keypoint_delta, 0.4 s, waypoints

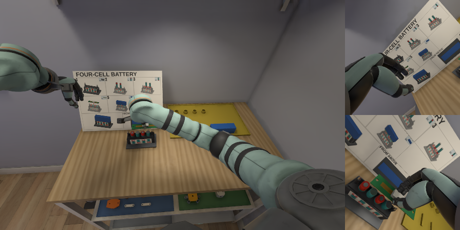R -107 486 441, 0 100 0, -8 0 100, 13, tips 12 26 105, 17 50 105, 4 54 106. L -307 316 382, 1 100 5, 10 5 -99, 22, tips 12 -22 104, 18 -57 105, 3 -57 106. Base. Head -26 40. Camera 609, 2 69 72, 100 -3 0

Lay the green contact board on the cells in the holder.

R474515488498500513499499486t502517494i500491497m500493497 L500500500499500495499500504t500500500m500500500 B500500500 E501500
